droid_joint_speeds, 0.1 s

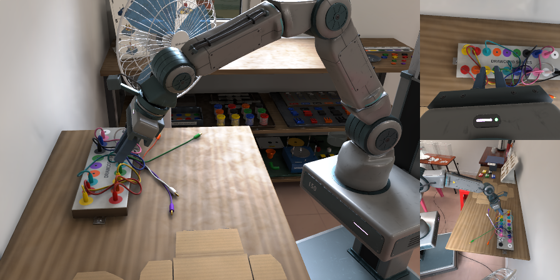R joints 10 29 9 81 -23 41 22, 727 -82 92, 49 -21 -85, -24 -97 10, 19. Torso joints 302. Camera 869 646 545, -38 -78 -50, -90 43 2

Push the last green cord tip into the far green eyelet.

[0.57, 0.14, 0.46, -0.45, 0.09, 1.67, -1.22, 0.83, 0.001]
